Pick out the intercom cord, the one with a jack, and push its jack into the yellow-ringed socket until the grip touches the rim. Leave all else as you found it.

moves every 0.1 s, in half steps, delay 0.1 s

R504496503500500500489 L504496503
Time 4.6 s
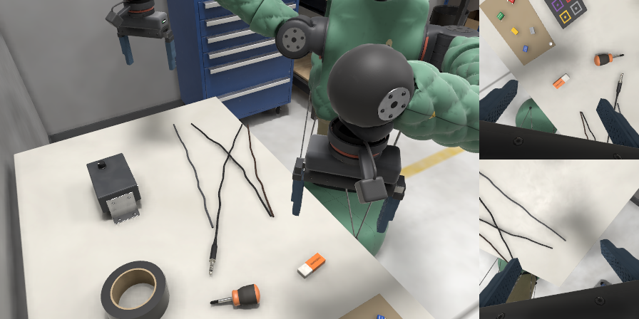C540 R441602468500600500404500528110e435553595 L535604340500600500404500527110e639600391

R505498497
R509502487500500500483
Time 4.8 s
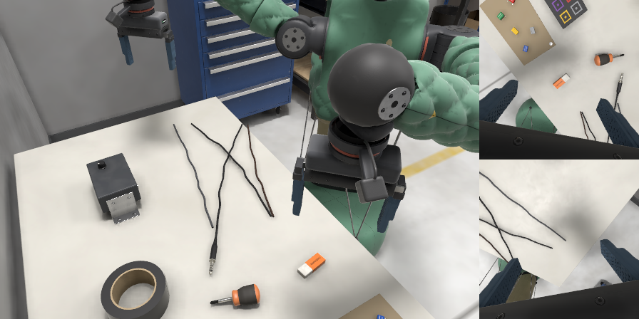C540 R441602467500600500404500528100e435553594 L535603340500600500404500527110e639600391

R516508468500498500500 L503498501
R525516446500496500494
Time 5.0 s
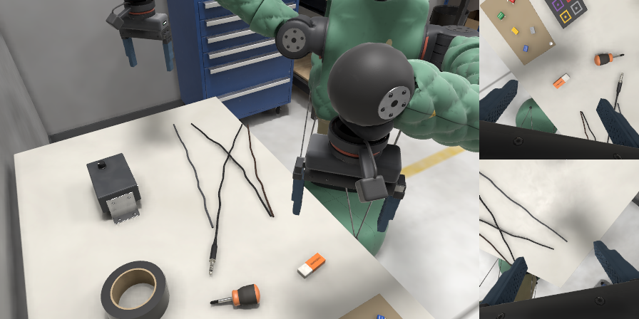C540 R442603466500600500404500528093e435552593 L535603340500600500404500527110e639600391

R534524426
R537526416498496501494
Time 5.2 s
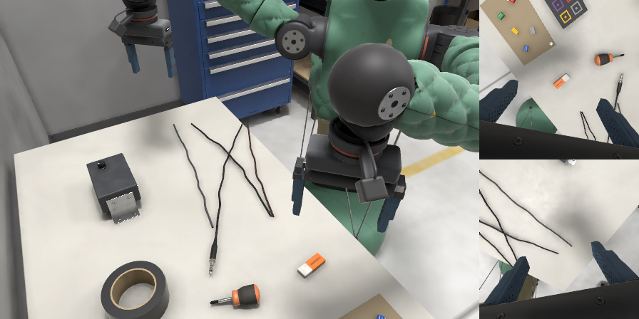C540 R445606457500600501404500526087e436547584 L535604340500600500404500527110e639600391

R541528410498494501500
R543528409498494501494
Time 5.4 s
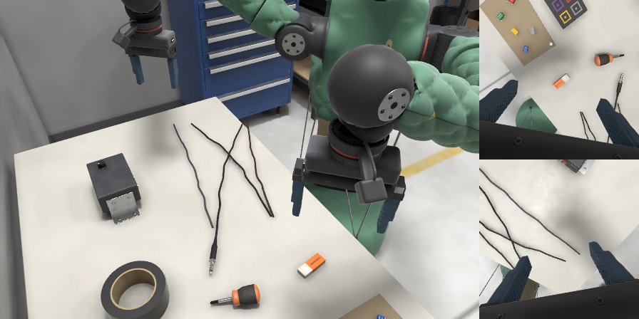C540 R448608450500600501403500525081e436545579 L534604340500600500404500527110e639600391

R542530407498494501500
R540528408497494499494
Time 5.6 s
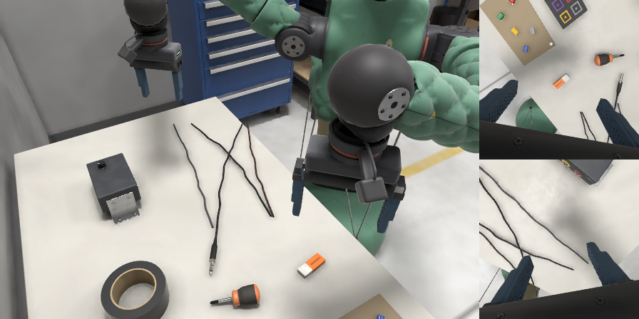C540 R453612438499600501403499523075e439538563 L535604340500600500404500527110e639600391

R542530407499494498500
R542530407499494498493
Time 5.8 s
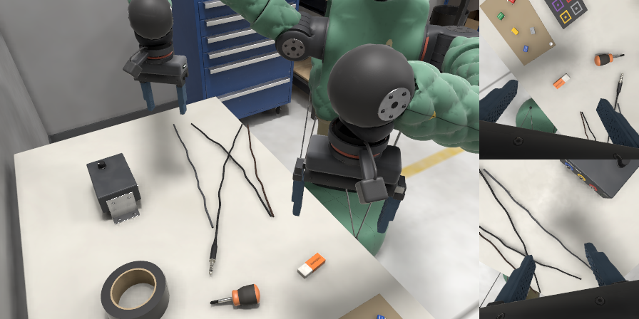C540 R456615431500600501402500521069e439537558 L535604340500600500404500527110e639600391

R544530406498494501500
R543528404498494501494e513508379
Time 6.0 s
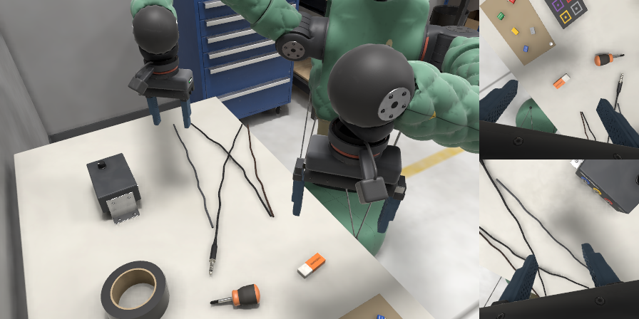C540 R460619421500600501402500519062e442535547 L535604340500600500404500527110e639600391

R540528408498494501500e500534383
R541530405497494499494e491554383
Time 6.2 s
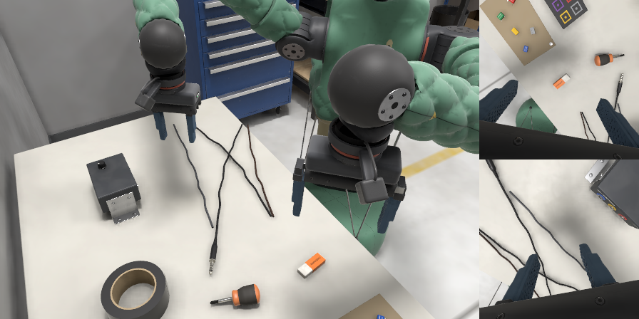C540 R465622411500600501401499517056e444534536 L535604340500600500404500527110e639600391

R540532408497494499500e500550383
R541530410497494499494e503552386
